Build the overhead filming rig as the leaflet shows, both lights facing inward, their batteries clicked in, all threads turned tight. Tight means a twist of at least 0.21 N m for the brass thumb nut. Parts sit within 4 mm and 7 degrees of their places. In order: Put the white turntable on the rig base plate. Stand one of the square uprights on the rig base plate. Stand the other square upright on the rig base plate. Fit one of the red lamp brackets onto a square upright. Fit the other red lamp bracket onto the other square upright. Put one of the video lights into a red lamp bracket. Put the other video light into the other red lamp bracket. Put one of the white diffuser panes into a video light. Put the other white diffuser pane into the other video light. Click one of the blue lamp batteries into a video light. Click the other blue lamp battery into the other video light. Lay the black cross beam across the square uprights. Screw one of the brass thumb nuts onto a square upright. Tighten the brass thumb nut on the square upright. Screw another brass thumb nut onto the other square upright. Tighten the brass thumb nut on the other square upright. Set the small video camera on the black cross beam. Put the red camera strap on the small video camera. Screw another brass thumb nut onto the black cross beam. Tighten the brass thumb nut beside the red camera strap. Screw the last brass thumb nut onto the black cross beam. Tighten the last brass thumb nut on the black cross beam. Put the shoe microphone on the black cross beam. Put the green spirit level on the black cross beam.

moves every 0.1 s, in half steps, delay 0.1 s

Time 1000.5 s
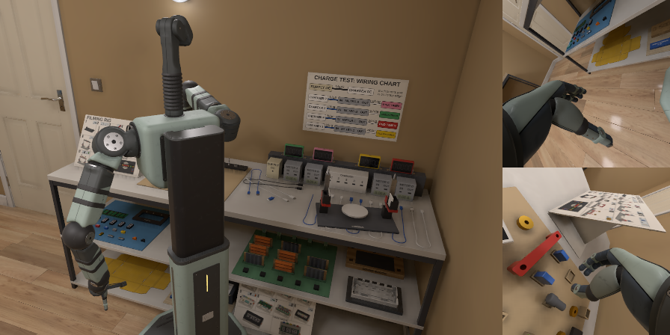C524 R392681699512596527409500541026t512520604i520559606m505559605r492534555e433582637 L354772526500600500556500417081t513510603i518411604m503410605r489410602e370660480

R452534505
R474530503502498501500
R488524501
R498514501
R502504499
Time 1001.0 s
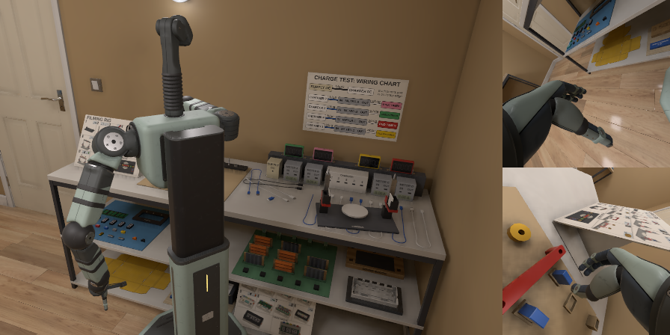C524 R379690700510595529405500532026t512520604i520559606m505559605r492534555e430597637 L354772526500600500556500417081t513510603i518411604m503410605r489410602e370660480

hold
hold
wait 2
R504498501
hold
hold
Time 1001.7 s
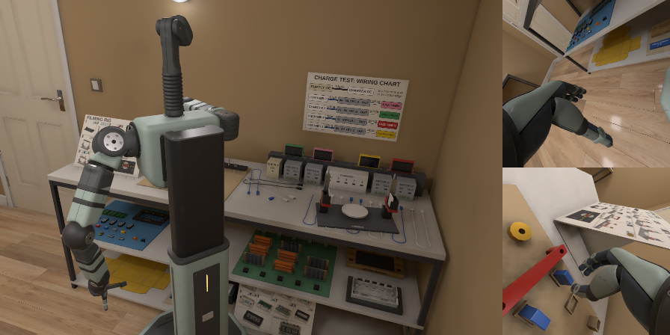C524 R380691701510595530405500532026t512520604i520559606m505559605r492534555e430598638 L354772526500600500556500417081t513510603i518411604m503410605r489410602e370660480

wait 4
R504514499
R505530496498498501500
R505536496
R504528499500500500500
R502516499
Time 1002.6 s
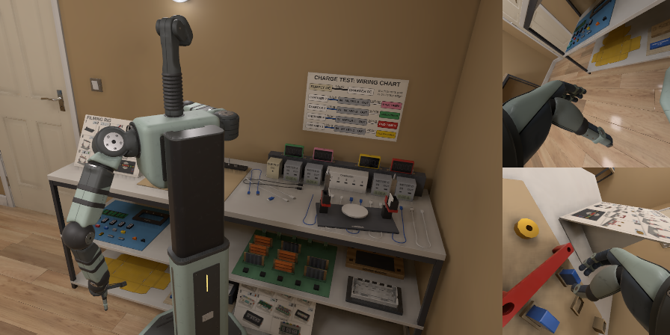C524 R380696700510595529405500531026t512520604i520559606m505559605r492534555e431603638 L354772526500600500556500417081t513510603i518411604m503410605r489410602e370660480

hold
R501500498
hold
hold
hold
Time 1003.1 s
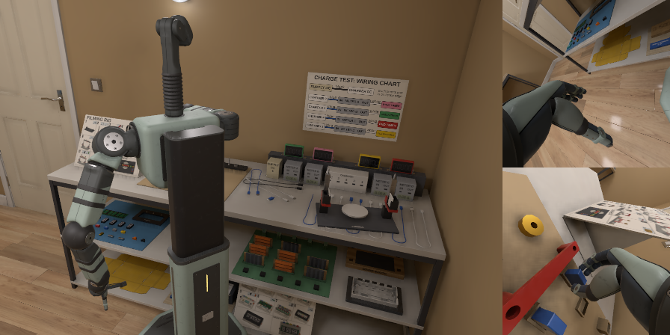C524 R380698700510595529405500531026t512520604i520559606m505559605r492534555e431605638 L354772526500600500556500417081t513510603i518411604m503410605r489410602e370660480

Rt500503500i500495500m500496500
Rt500505500i500493500m500495500
Ri500493500m500495500
Rt500504500i500493499m500495500
Rt500503500i500493499m500495500
Rt500504500i500494500m500495500
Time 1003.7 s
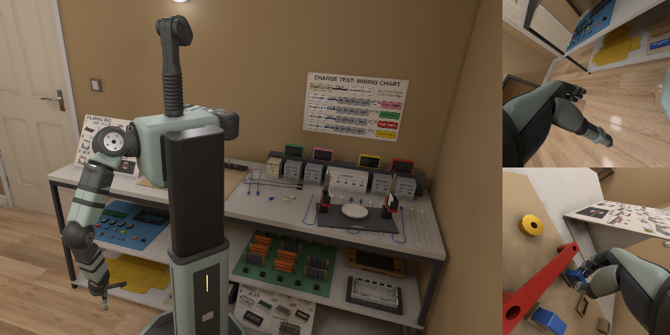C524 R380698700510595529405500531013t512525604i520549605m505552605r492534555e431605638 L354772526500600500556500417081t513510603i518411604m503410605r489410602e370660480

Rt500499500i499500500m500495500
R504498499m500495500
Rm500494500
Rt501507499i500495499m500499499
Rt501516496i499492498m500497497r500500498
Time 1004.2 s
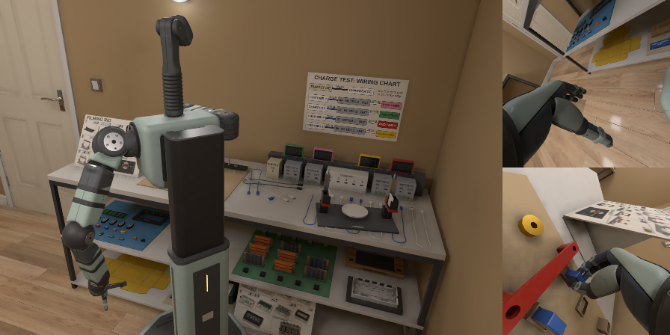C524 R380698700510595529405500531010t513524605i520548605m505546606r492534555e431605638 L354772526500600500556500417081t513510603i518411604m503410605r489410602e370660480

Rt502522492i498489496m500494495
Rt502521492m500491495r500500498
Ri497488495r500500498
Rr500500498
Rr500500498
Rt502519493r500500498
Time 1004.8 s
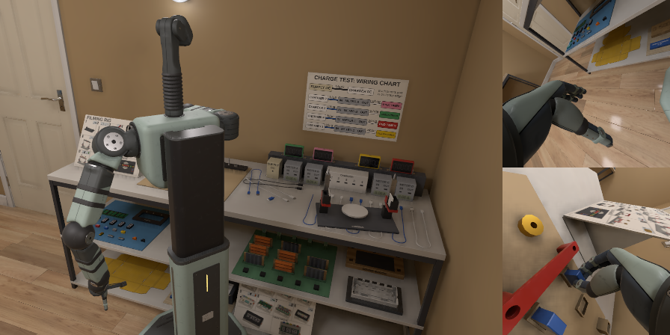C524 R380698700510595529405500531007t513528604i519547606m507547605r492534552e431605638 L354772526500600500556500417081t513510603i518411604m503410605r489410602e370660480

R504488499
R505468496r500500498
R518450491498508501500
R540438481499518502500
R569436479499528502500r500501498
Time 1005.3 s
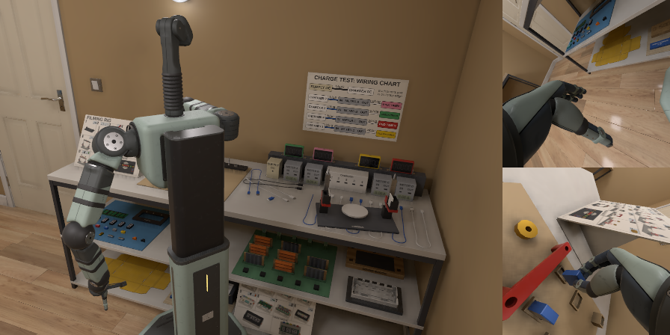C524 R383691699511595528406500535007t513528604i519547606m507547605r492534549e430598638 L354772526500600500556500417081t513510603i518411604m503410605r489410602e370660480

R595438484498536501500
R614450493496540501500
R623464501496542501500
R626476507496540501500r500501500
R627484511499540502500
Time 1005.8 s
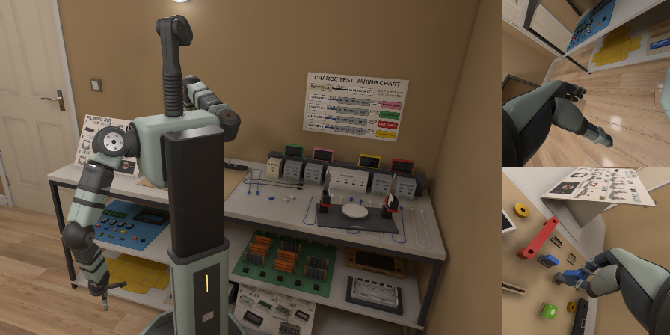C524 R410678697518596522423500564007t513528604i519547606m507547605r492535547e436574636 L354772526500600500556500417081t513510603i518411604m503410605r489410602e370660480

R628490513499540502500
R628492513499540502500
R630494512499540502500
R629498508499540502500
R630498506499542502500
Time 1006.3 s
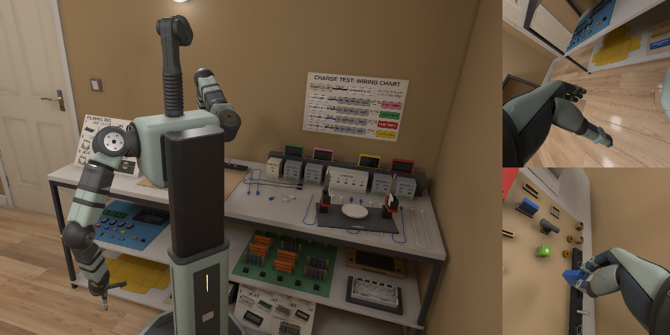C524 R443676700521597513452499588007t513528604i519547606m507547605r492536547e449567640 L354772526500600500556500417081t513510603i518411604m503410605r489410602e370660480

R629498502499542502500
R628498498499542502500
R629498494499542502500
R629498487501544502500
R628496481501546502500
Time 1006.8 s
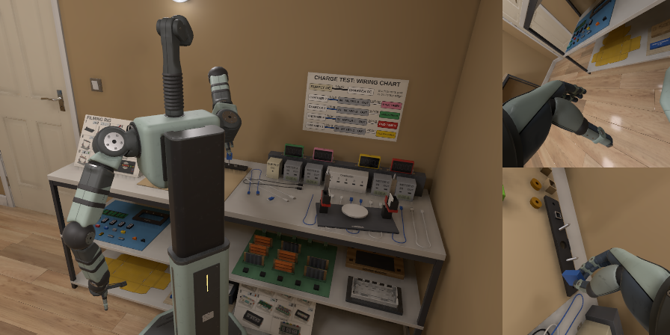C524 R478676699522597503489499599007t513528604i519547606m507547605r492536547e464565644 L354772526500600500556500417081t513510603i518411604m503410605r489410602e370660480

R625492472501546502500
R623490464501546502500
R618488455501548504500
R614484448501548504500
R611482436502548501500
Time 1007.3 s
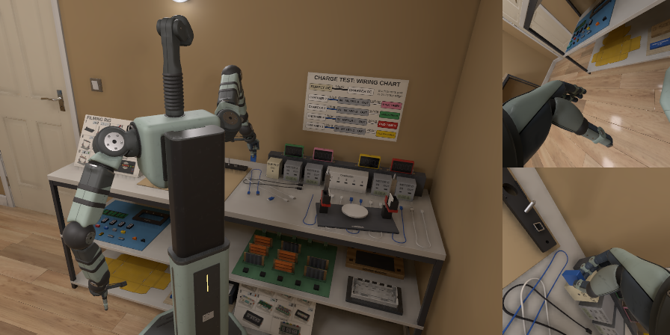C524 R510674690519598495532499595007t513528604i519547606m507547605r492536547e478563644 L354772526500600500556500417081t513510603i518411604m503410605r489410602e370660480

R605480428502548501500
R596476420502548501500
R590472413502546501500
R584472404502546501500
R576472400502544501500
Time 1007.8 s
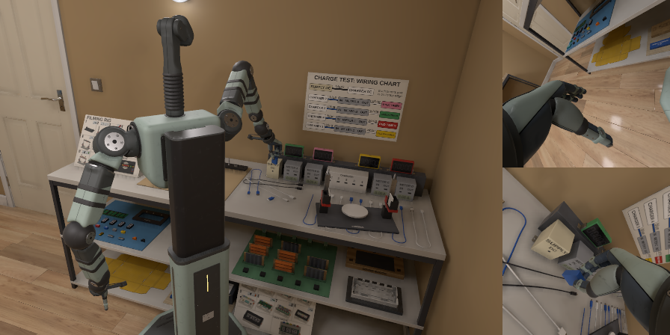C524 R536668670514599490569497573007t513528604i519547606m507547605r492536547e490557639 L354772526500600500556500417081t513510603i518411604m503410605r489410602e370660480

R571470395502544501500
R566470393502542501500
R561470390502540499500
R556472387500540500500e511484480
R554472386501540502500e503492489
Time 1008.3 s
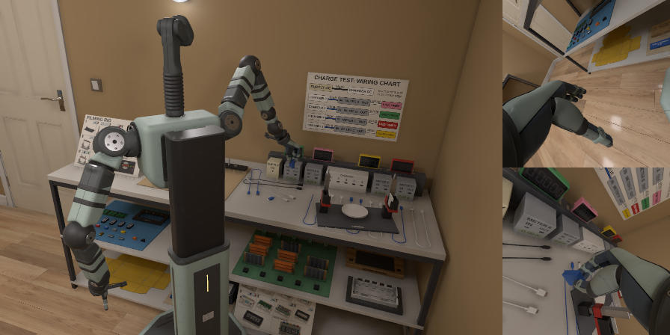C524 R554660641509599488591497541007t513528604i519547606m507547605r492536547e497551631 L354772526500600500556500417081t513510603i518411604m503410605r489410602e370660480

R551474384502538499500e505498496
R551476384502538499500e516506498
R553482384502538499500e532510495
R554492386502538499500e540524503
R557500389502536499500e552534500
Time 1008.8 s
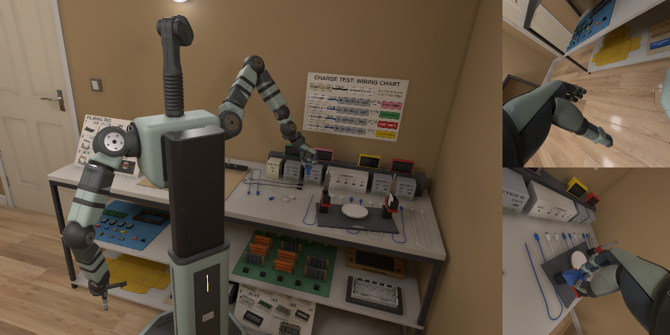C524 R567654611504599488600497506007t513528604i519547606m507547605r492536547e501550629 L354772526500600500556500417081t513510603i518411604m503410605r489410602e370660480

R555510406502530499500e556542501
R549520430500520500500e555552505
R543526453499510498500e549548503
R534528472e543538497
R523528485
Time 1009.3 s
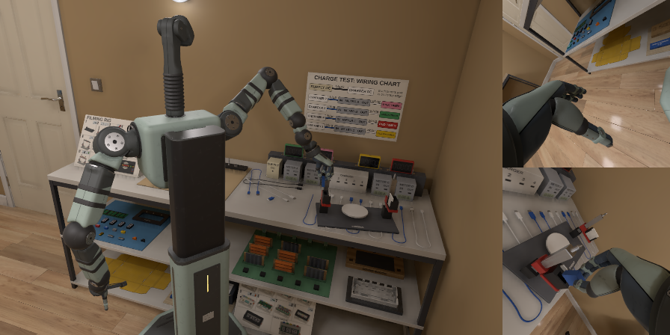C524 R581659591502599488599496486007t513528604i519547606m507547605r492536547e515562629 L355772526500600500556500417081t513510603i518411604m503410605r489410602e370660480

R512526492
R506520498
hold
R498502501
hold
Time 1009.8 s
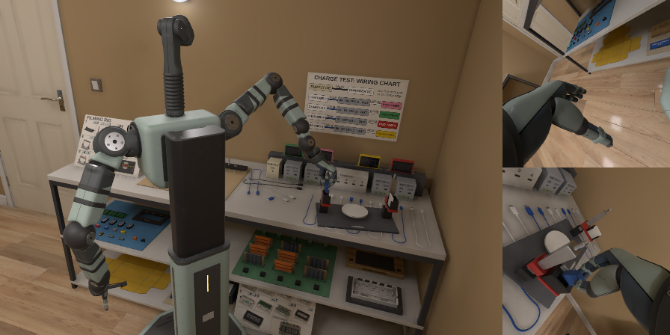C524 R584664590502599488599496486007t513528604i519547606m507547605r492536547e521567629 L355772526500600500556500417081t513510603i518411604m503410605r489410602e370660480

hold
hold
hold
R498498499
R496498499
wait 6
R498504499502498499500
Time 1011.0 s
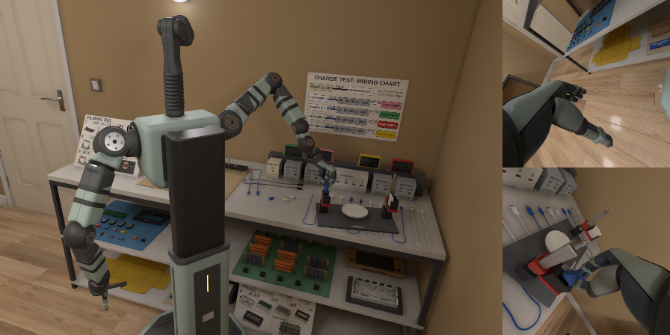C524 R583664590503599488599496486007t513528604i519547606m507547605r492536547e521567629 L354772526500600500556500417081t513510603i518411604m503410605r489410602e370660480

R498510499501498498500
R495512497
R495508495
R496504495496500501500
R498504499493500506500
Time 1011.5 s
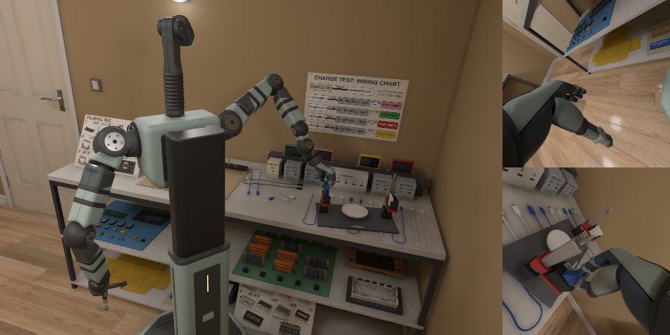C524 R583666590504599489599495487007t513528604i519547606m507547605r492536547e522568628 L355772526500600500556500417081t513510603i518411604m503410605r489410602e370660480

R503504503489498511500
R506504507484498517500
R506506507483500515500
R506504507487500512500
R503502503
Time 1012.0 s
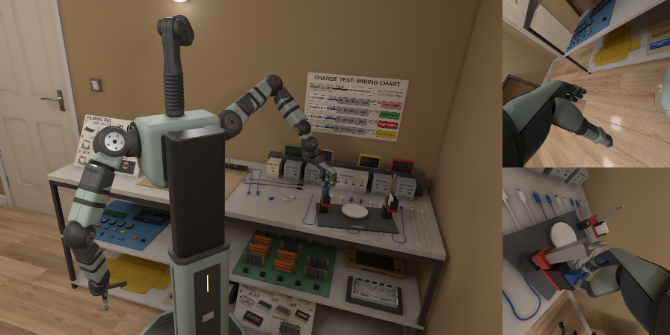C524 R583668591493597477599505488007t513528604i519547606m507547605r492536547e521569630 L355772526500600500556500417081t513510603i518411604m503410605r489410602e370660480

R500500500499500502500
R498498499
Rt503518493m498490495
R498498501
hold
